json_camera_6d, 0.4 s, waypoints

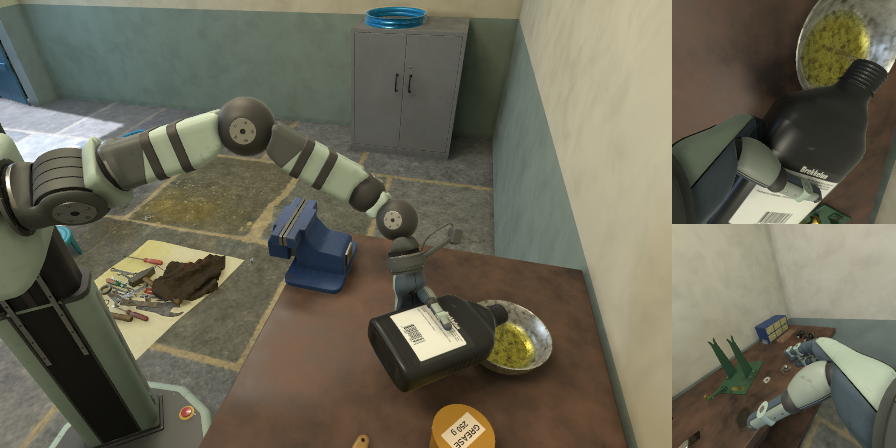R -514 156 245, 91 32 28, 3 61 -79, 81, tips 13 -10 103, 18 89 104, 3 90 105, -11 90 102. L 159 183 659, 31 72 -62, 10 -67 -74, 53, tips 15 8 104, 19 -57 107, 3 -58 104, -12 -57 103. Camera 644, -2 -80 -60
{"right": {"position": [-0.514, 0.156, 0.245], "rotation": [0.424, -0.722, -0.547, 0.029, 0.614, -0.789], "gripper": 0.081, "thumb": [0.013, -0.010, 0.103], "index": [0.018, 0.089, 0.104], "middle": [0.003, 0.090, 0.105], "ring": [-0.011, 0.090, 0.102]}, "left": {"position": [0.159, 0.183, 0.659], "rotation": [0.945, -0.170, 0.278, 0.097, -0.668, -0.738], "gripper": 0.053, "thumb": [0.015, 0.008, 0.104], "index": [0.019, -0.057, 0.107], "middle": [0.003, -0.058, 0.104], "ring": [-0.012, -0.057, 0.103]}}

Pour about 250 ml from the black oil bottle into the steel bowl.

{"right": {"position": [-0.515, 0.156, 0.245], "rotation": [0.422, -0.723, -0.547, 0.029, 0.613, -0.789], "gripper": 0.081, "thumb": [0.013, -0.010, 0.103], "index": [0.018, 0.089, 0.104], "middle": [0.003, 0.090, 0.105], "ring": [-0.011, 0.090, 0.102]}, "left": {"position": [0.159, 0.182, 0.658], "rotation": [0.946, -0.169, 0.278, 0.097, -0.669, -0.737], "gripper": 0.039, "thumb": [0.013, -0.006, 0.107], "index": [0.017, -0.042, 0.102], "middle": [0.004, -0.044, 0.098], "ring": [-0.010, -0.044, 0.098]}}
